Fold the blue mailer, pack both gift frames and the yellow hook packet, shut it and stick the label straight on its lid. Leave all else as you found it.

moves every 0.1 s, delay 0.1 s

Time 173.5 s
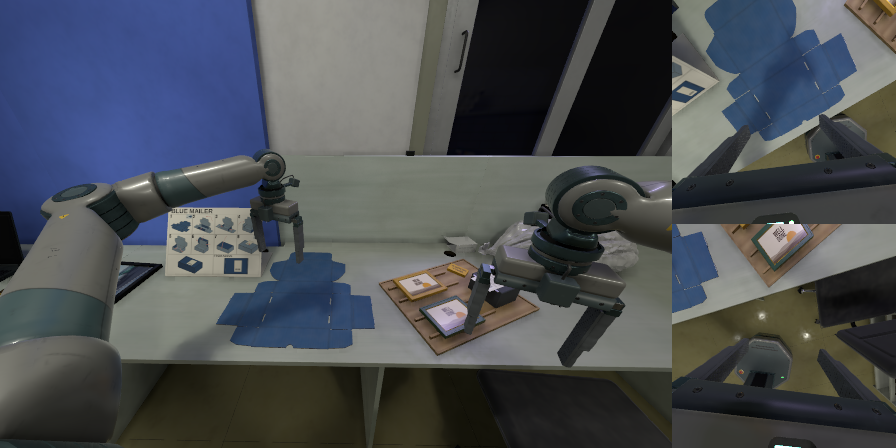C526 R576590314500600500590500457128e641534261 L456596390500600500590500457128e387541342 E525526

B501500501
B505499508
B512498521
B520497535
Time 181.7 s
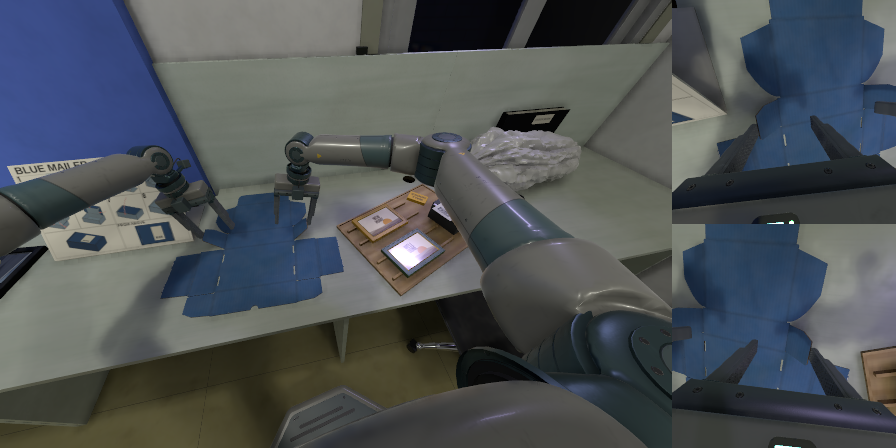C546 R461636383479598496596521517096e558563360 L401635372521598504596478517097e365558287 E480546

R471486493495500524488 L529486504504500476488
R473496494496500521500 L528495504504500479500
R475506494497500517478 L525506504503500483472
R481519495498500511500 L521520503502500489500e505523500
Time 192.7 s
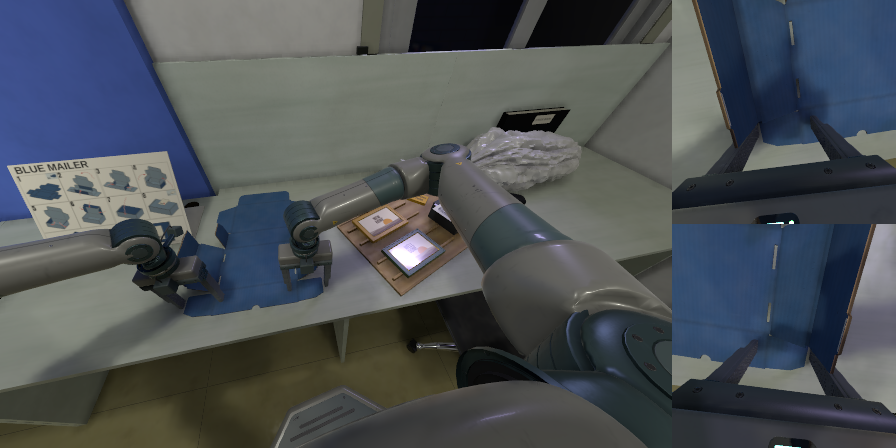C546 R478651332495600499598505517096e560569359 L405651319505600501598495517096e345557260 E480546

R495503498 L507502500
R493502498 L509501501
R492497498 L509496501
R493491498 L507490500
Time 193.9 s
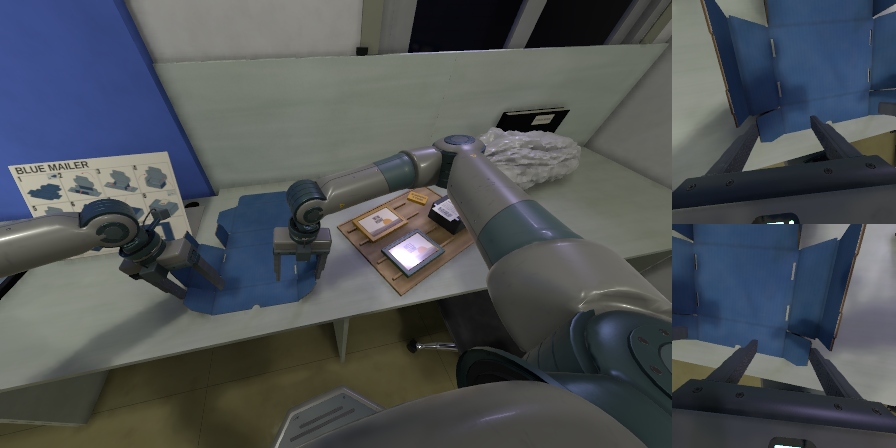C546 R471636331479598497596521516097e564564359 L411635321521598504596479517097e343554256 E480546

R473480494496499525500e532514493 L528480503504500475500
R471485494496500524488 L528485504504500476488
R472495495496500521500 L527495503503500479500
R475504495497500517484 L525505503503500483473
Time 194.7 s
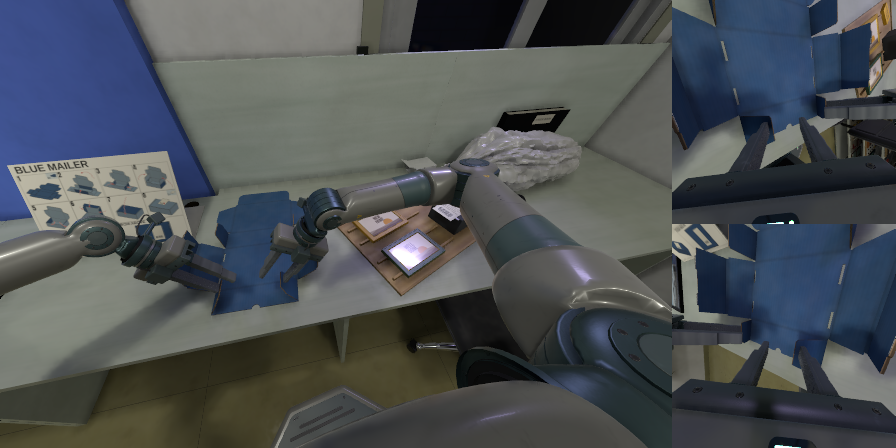C546 R456634328444582490581557514056e576575355 L427634323556582509581443514056e341562248 E480546

R496529498 L506529499
R494523498 L507523500e504510507
R496510498501500499500 L505510500500500502500
R501496499501500495504 L501496499499500505504
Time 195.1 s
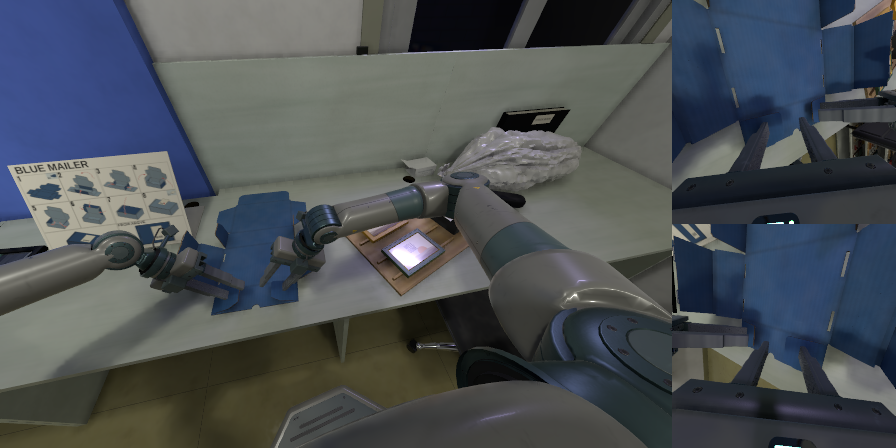C546 R453644328444582490581557514055e574583354 L429644323556582510581443514056e342567250 E480546

R511484501502500487500 L491483497497500513500
R522477503504500478508 L479477496496500522508
R530479504505500473500e464450515 L471479495496500527500
R531483504505500472508 L471487498496500528519
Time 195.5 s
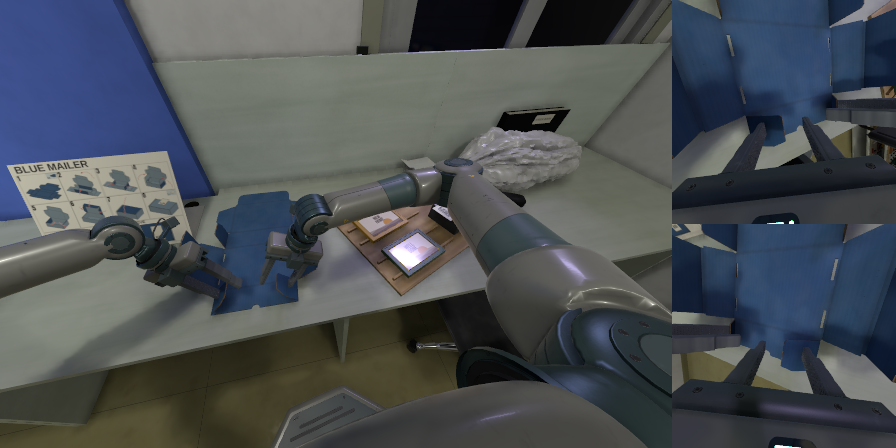C546 R458639328459591493590541515068e568576356 L425639322541591507590459515068e343561254 E480546

R525479503505500473500 L483497515496500525500
R516471501503503476500 L498505534496500521521
R510476501500521483500 L512512547497500516500e542493566
R509487500498542490505 L519517549498500513520
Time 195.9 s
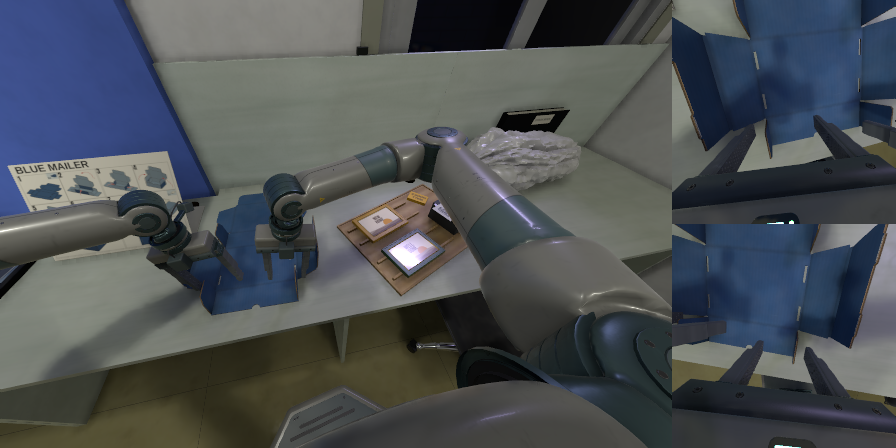C546 R466631330489599498598511514076e554560360 L419638329513599502598487517108e349552268 E480546

R510497499498557495500 L525520546499500510500
R509500499499562497500e498501500 L527522541500500508500
R509501499499564497500 L520523527500500505500
R508501499499564498504 L510524513
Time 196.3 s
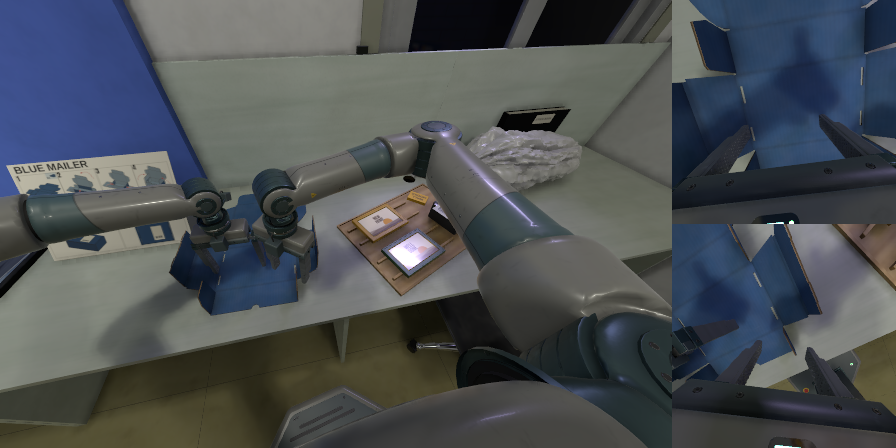C546 R468630329496600501586504449081e550557360 L427646345501600499599499517128e365553288 E480546

R508501498498564498500 L503522503
R507501498498560498500 L501519500
R505500498499541498500 L500513499
R503500500499521499500
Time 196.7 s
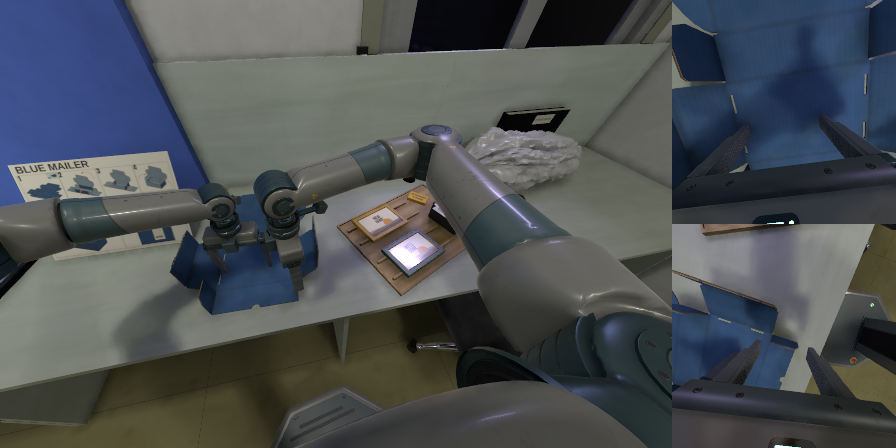C546 R471630329499600500535501406085e550559360 L429651348500600500599500517127e370557292 E480546

hold
hold
hold
R500515501
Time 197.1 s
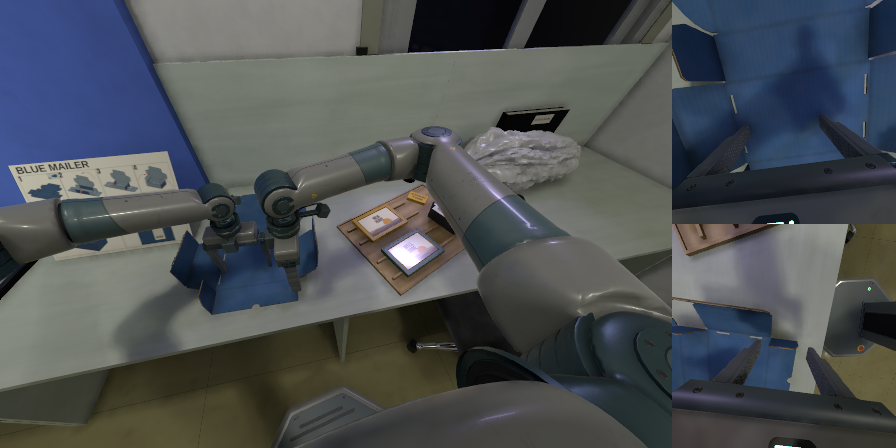C546 R471630330500600500517500401085e550560361 L428651348500600500599500517127e370558293 E480546

R500530501
R500536502
R499528503
R499516506e500506499
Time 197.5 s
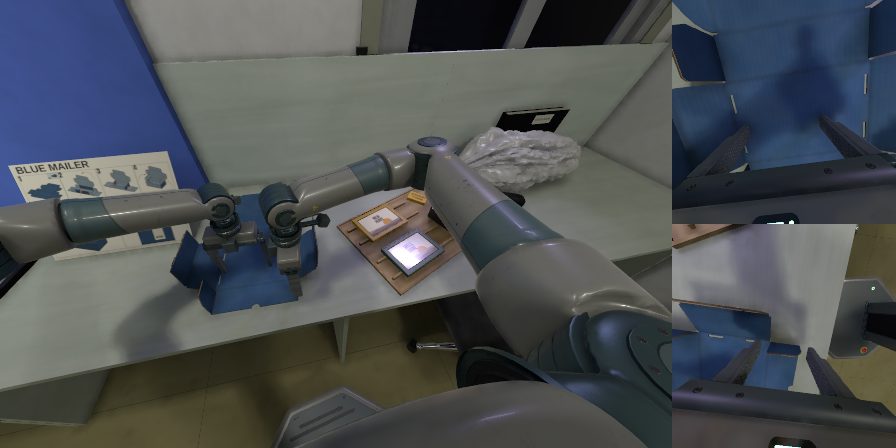C546 R471638330500600500517500401085e550565360 L428651348500600500599500517127e370558293 E480546

R498504510
R498493513
R498485514
R497481518
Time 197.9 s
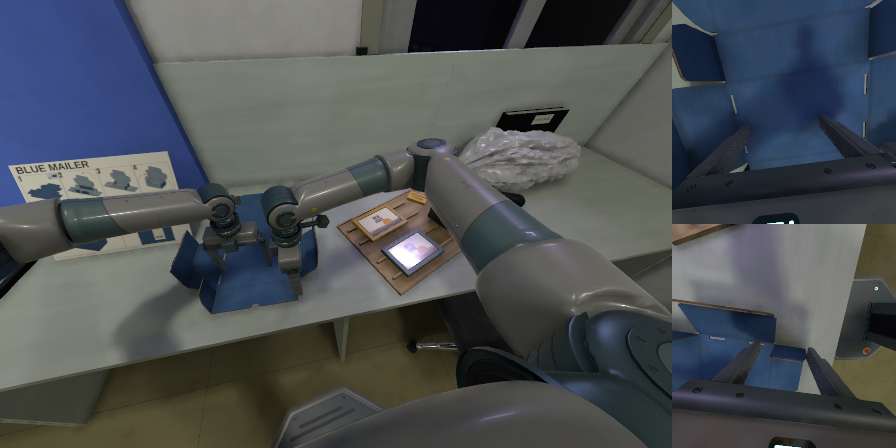C546 R471641333500600499517499401085e551566360 L428651349500600500599500517127e370558293 E480546

R495480522501500500500
R494483527
R493485530
R492490533
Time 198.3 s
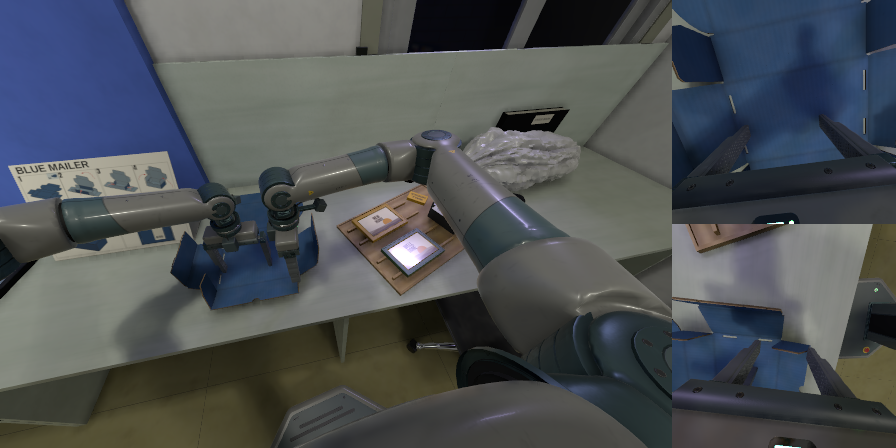C546 R469634340500600499517499401085e551562361 L428651349500600500598500518128e370558293 E480546

R491495534
R491501534
R492505532
R494511529
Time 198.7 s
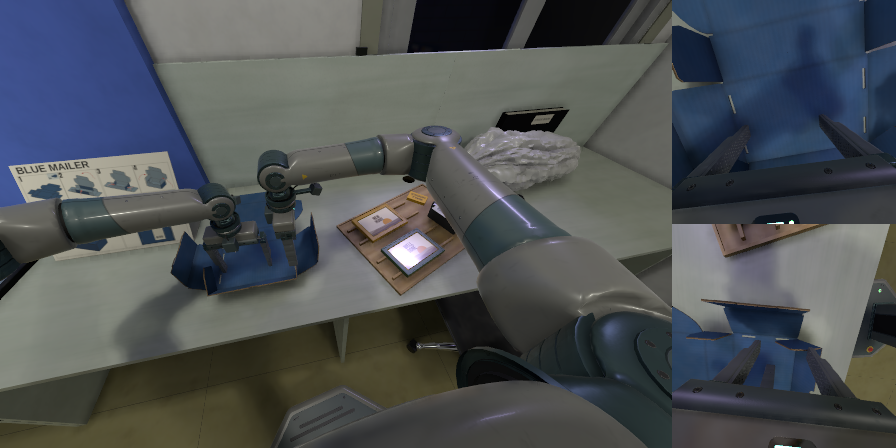C546 R466632351500600498517498402085e550560361 L428651349500600501598500518128e370558293 E480546

R495512526
R497503525
R498492528 L500513497
R497485540
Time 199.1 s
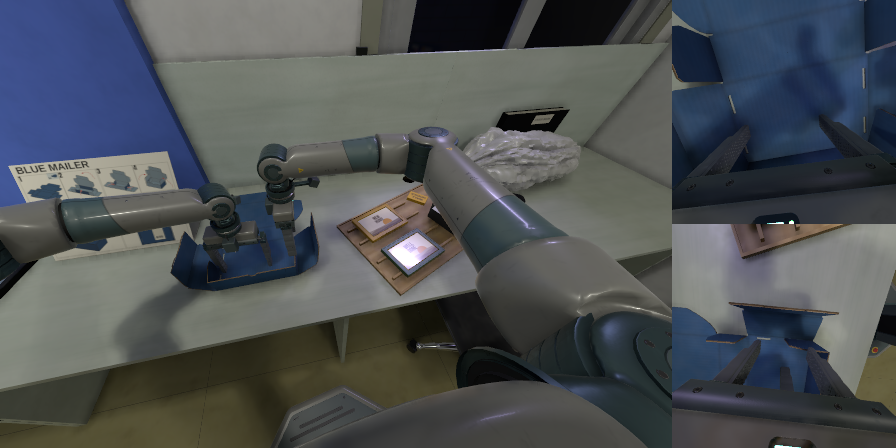C546 R464633360501600498517498401085e549560361 L428651349500600500598500518128e370558293 E480546

R495488551
R494502556
R494516553
R496531535
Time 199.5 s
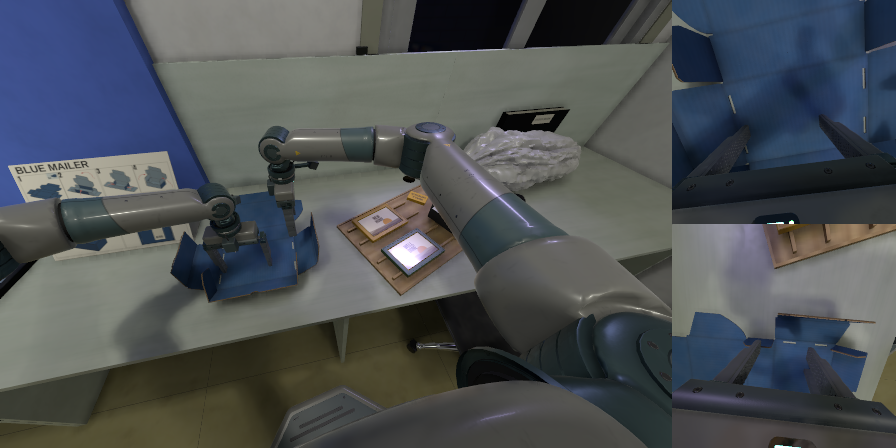C546 R463630377500600499517499401085e546558360 L429651349500600500598500518128e370558293 E480546

R498539515
R502538500
R505536494498500498517
R506528487493500497500
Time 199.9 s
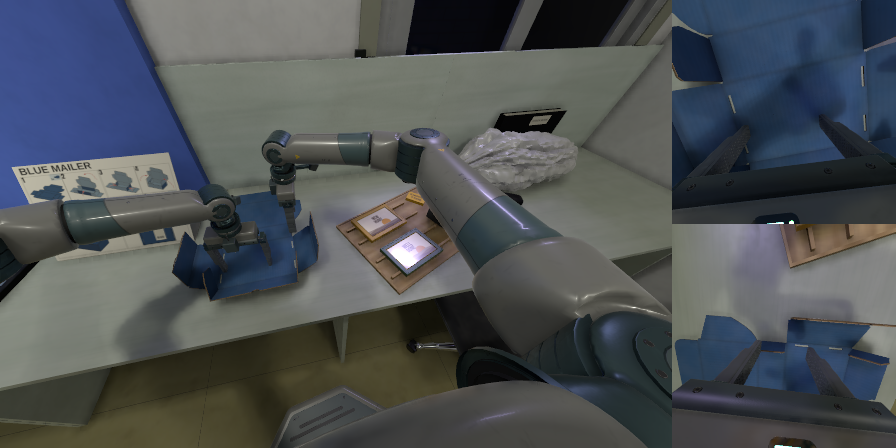C545 R461634385498600504517504402083e544561362 L428651351500600502598500518128e369559295 E480546

R507519482490500496520
R506509474484500495500
R506500470481500494513
R505493458478499494500
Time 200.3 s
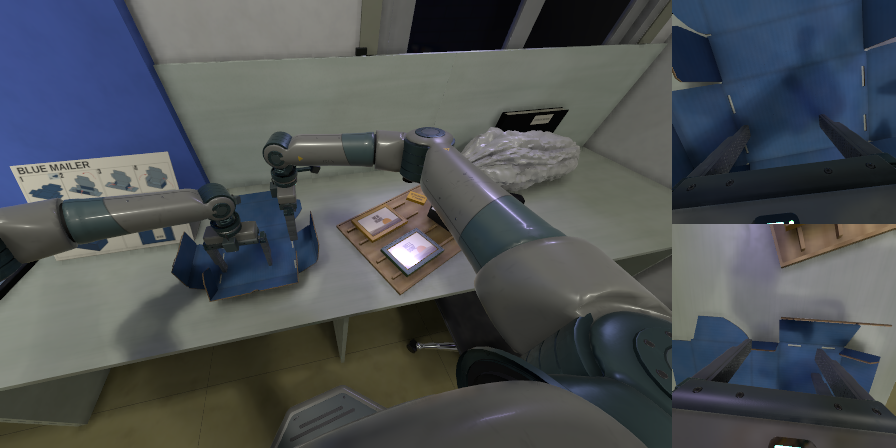C546 R462633378498600501516501401128e547560361 L428651349500600501598500518128e370558293 E480546

R506490453478499495500
R507496450481499495500e497505499
R507503453485499496500e499507499
R506510458e499510499
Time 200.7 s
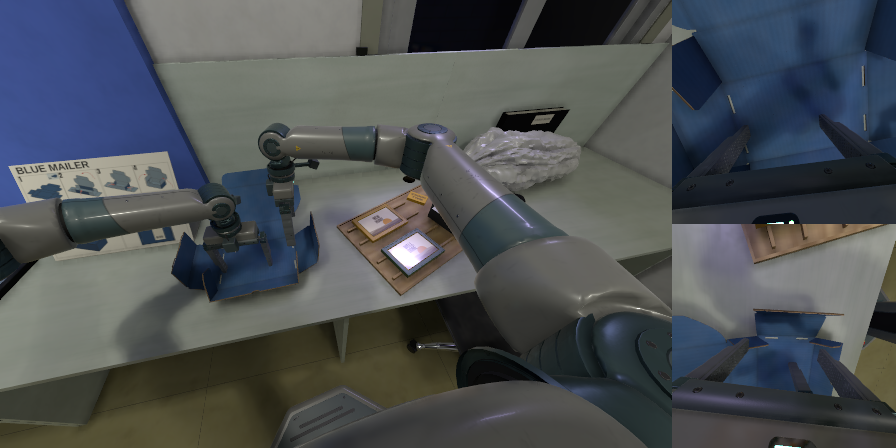C546 R464627365501599487516487402128e547558361 L428651349500600500598500518128e370558293 E480546

R505515463e499513499
R505518468e499514499
R505519472
R505517474495499498500
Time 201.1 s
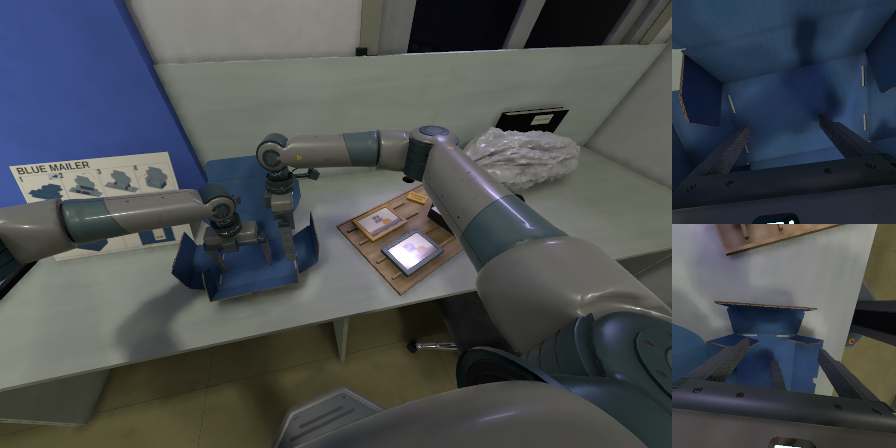C546 R465628354502599483516483403127e548559361 L428651349500600501598500518128e370558293 E480546

R505514475497499498500
R504513481503499499500
R503511489508500501500
R500508501508500501500
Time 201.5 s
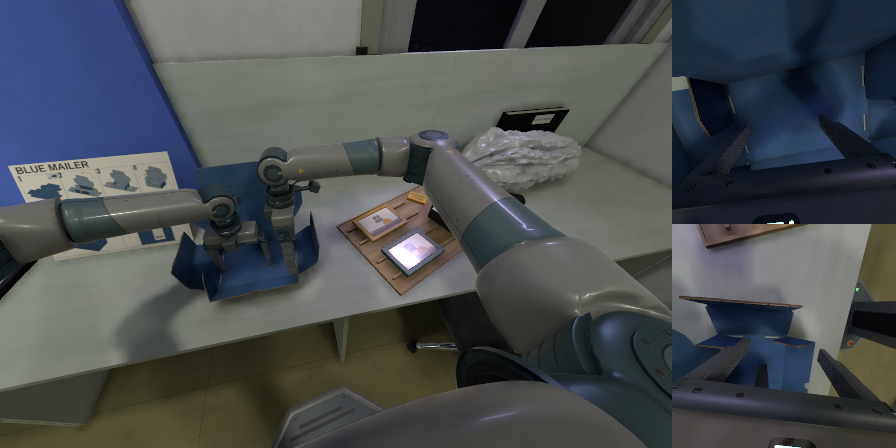C546 R466632347503599484517484403128e549562360 L429651349500600500598500518128e370558293 E480546

R499505512504500501491
R497503517500500502500
R496502518498500504482
R495500515498500505500
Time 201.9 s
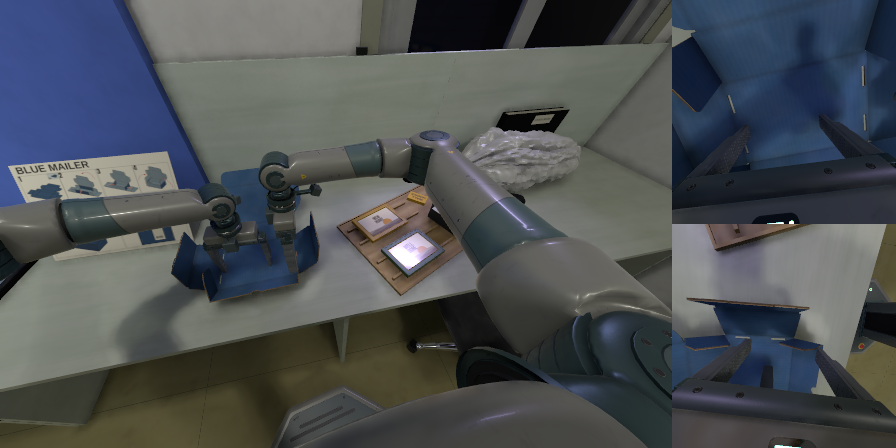C546 R466634350500600490517491402105e550562360 L429651349500600500598500518128e370558293 E480546

R495502514499500505479
R495504512501500505500
R495507510504501505488
R497509508508501504500
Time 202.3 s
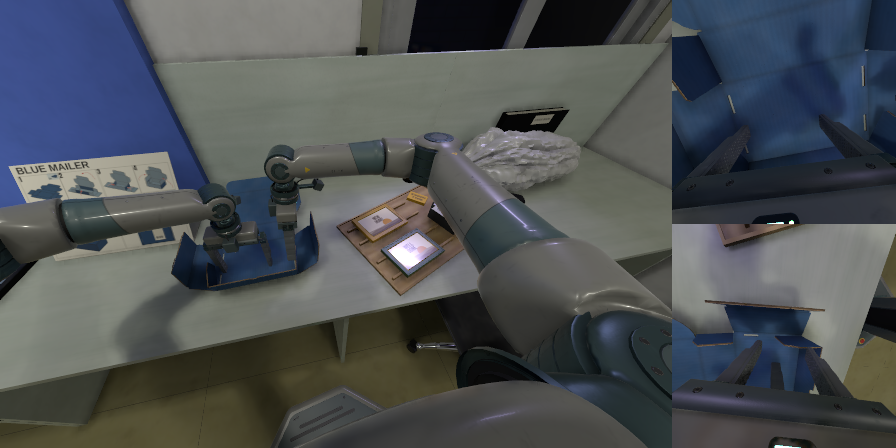C546 R464634355495599489518490402069e552563360 L428651349500600501598500518128e370558293 E480546

R499510504510501503492
R500512502
R500513500
R500514499502500500500
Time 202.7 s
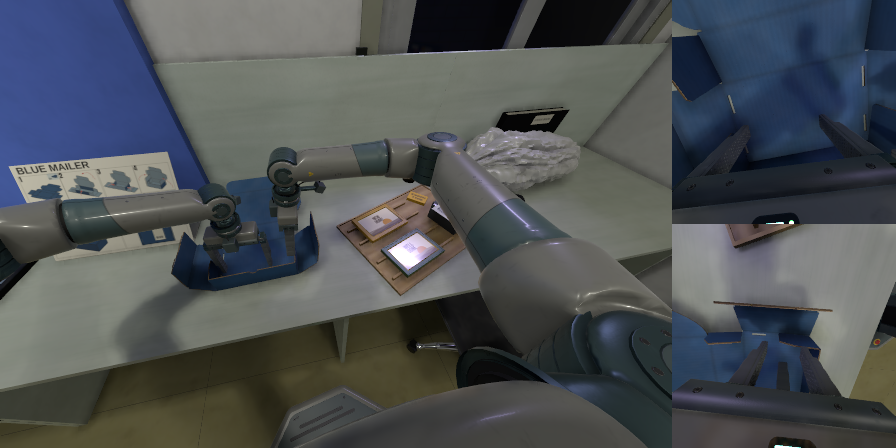C546 R463634357491600497517498401060e554563361 L428651349500600501598500518128e370558293 E480546

hold
hold
hold
R502501500502496495512 L500515497
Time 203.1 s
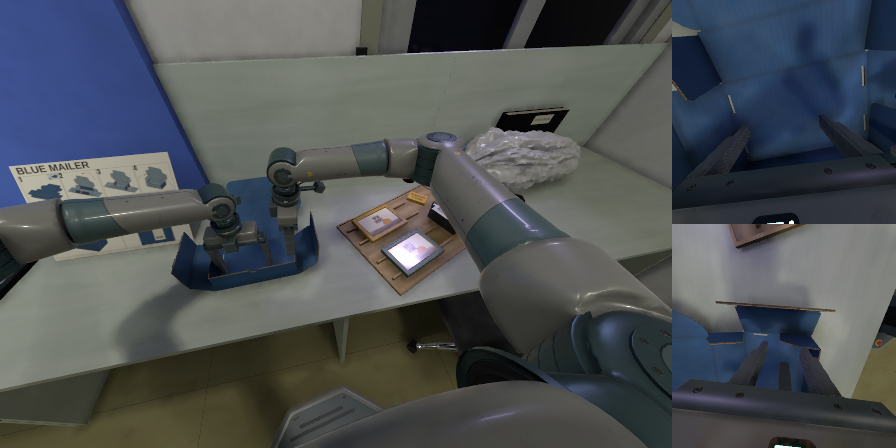C546 R463634358492600498517499401060e553563361 L428651349500600501598500518128e370558293 E480546

R503490507503493491525 L500517497
R501486524503493492500 L500519497
R496486540 L500521496
R493490554
